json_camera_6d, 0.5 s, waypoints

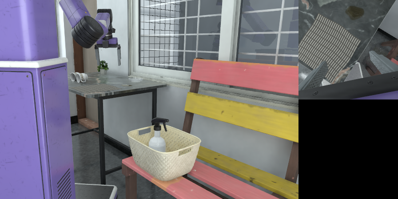R -233 -211 1444, 1 89 45, 100 3 -8, 110. Camera 1005, 1 -97 -23
{"arm": {"position": [-0.233, -0.211, 1.444], "rotation": [0.087, -0.447, 0.890, 0.996, 0.028, -0.083], "gripper": 0.110}}

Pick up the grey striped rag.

{"arm": {"position": [-0.244, -0.204, 1.456], "rotation": [0.087, -0.427, 0.900, 0.996, 0.027, -0.084], "gripper": 0.070}}
